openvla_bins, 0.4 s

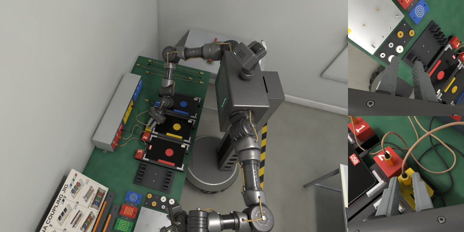R -167 73 1591, -58 78 25, -71 -63 33, 20. L -26 463 1110, -40 16 91, -21 -98 8, 22. Base. Camera 1475, 5 -51 -86

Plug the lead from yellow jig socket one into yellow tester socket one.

131 122 126 128 128 128 52 128 128 128 128 128 128 52 128 128 128
